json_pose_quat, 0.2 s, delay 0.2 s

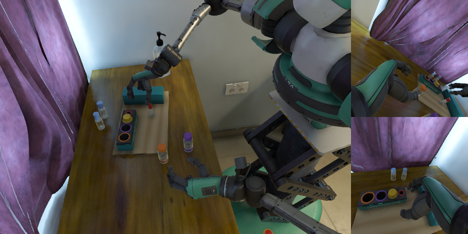R 528 -310 883, 30 27 -91, 68 -73 0, 60, tips 15 9 125, 24 84 126, 7 84 126, -10 40 66, -21 39 59. L 457 34 880, 27 -93 -25, -96 -28 1, 54, tips 15 -12 125, 24 -82 126, 6 -81 125, -10 -40 66, -22 -39 59. Base. Camera 548 428 1508, -15 -68 -72, -96 27 -6
{"right": {"position": [0.528, -0.310, 0.883], "rotation": [0.074, -0.910, -0.359, -0.193], "gripper": 0.060, "thumb": [0.015, 0.009, 0.125], "index": [0.024, 0.084, 0.126], "middle": [0.007, 0.084, 0.126], "ring": [-0.010, 0.040, 0.066], "little": [-0.021, 0.039, 0.059]}, "left": {"position": [0.457, 0.034, 0.880], "rotation": [0.371, 0.632, -0.473, 0.489], "gripper": 0.054, "thumb": [0.015, -0.012, 0.125], "index": [0.024, -0.082, 0.126], "middle": [0.006, -0.081, 0.125], "ring": [-0.010, -0.040, 0.066], "little": [-0.022, -0.039, 0.059]}, "base": [0.000, 0.000, 0.000]}

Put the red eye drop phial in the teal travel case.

{"right": {"position": [0.494, -0.316, 0.876], "rotation": [-0.002, -0.927, -0.374, -0.005], "little": [-0.021, 0.039, 0.060]}, "left": {"gripper": 0.055, "index": [0.024, -0.083, 0.125], "middle": [0.006, -0.082, 0.126], "little": [-0.021, -0.039, 0.059]}}
